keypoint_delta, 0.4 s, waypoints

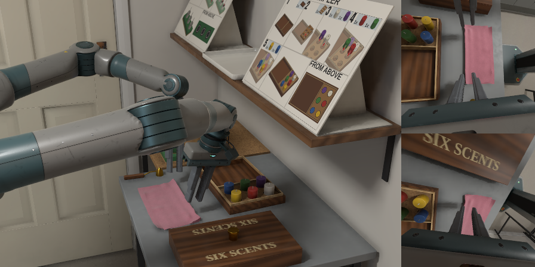R -26 687 1164, -28 96 7, -87 -22 -45, 22. L -89 688 1339, -2 93 -38, -87 -20 -45, 22. Base. Camera 751, 0 39 92, 100 1 0

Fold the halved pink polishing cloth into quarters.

R479494537488499502518506469 L441493436581505511552496544 B500500500
